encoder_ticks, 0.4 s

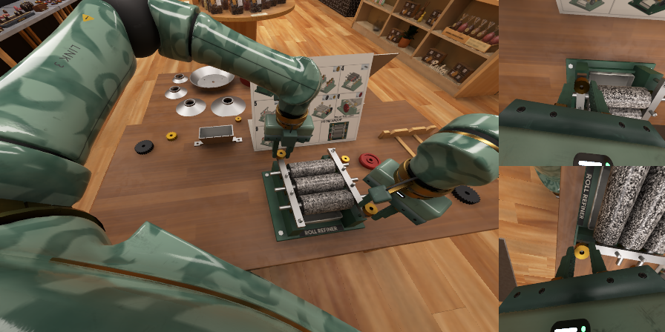R joints 118 44 -116 126 -110 85 -92, 393 -174 946, 0 0 -100, 56 83 0, 26. L joints 114 20 -113 100 126 -84 121, 471 68 944, 0 1 -100, 37 -93 -1, 27. Torso joints 295. Base. Camera 150 29 1320, 53 23 -82, 40 -92 0
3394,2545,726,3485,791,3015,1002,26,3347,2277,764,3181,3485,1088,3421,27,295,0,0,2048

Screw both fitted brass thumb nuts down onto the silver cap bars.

3355,2558,773,3483,763,3060,1559,0,3269,2300,867,3181,3465,980,2906,0,294,0,0,2048
